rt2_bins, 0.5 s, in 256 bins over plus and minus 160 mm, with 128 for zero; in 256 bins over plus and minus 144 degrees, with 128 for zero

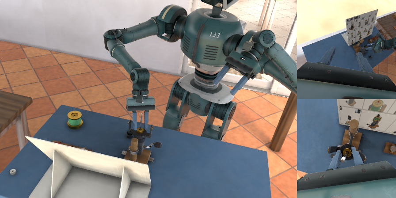R 517 8 172, 25 31 -92, 78 -63 -1, 33. L 398 267 435, 69 -18 -70, -25 -97 -1, 68. Base. Camera 1300 605 970, -67 -49 -56, -63 77 9

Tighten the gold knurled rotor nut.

0 128 127 125 128 128 174 179 128 128 128 128 128 128 97 128 128 128
